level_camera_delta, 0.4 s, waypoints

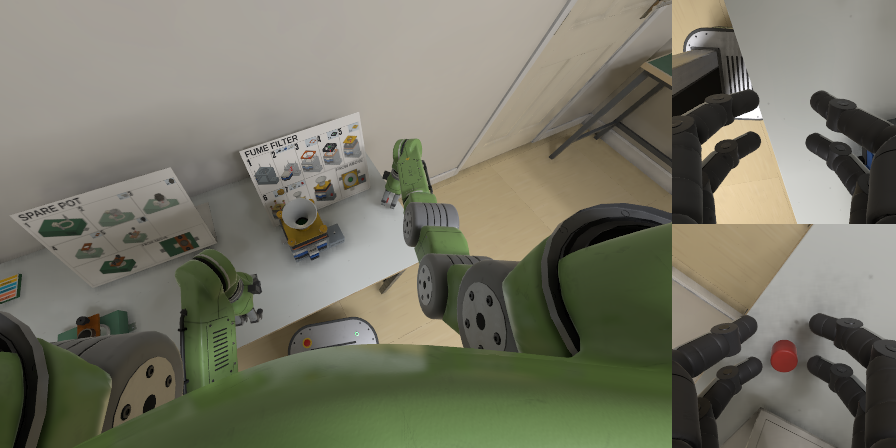R 215 827 526, 0 100 0, -42 0 -91, 37, tips 19 -27 146, 18 26 147, -18 26 147, -18 -26 147. L -220 674 109, 0 100 0, -18 0 98, 37, tips 19 26 147, 18 -26 146, -18 -26 147, -18 26 147. Base. Camera 858, 0 89 45, 100 0 0

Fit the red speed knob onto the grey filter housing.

R500514500500500500501i500500500m500500500r500499500 L500500500500500500499i500500500m500500500r500500500 B500500500
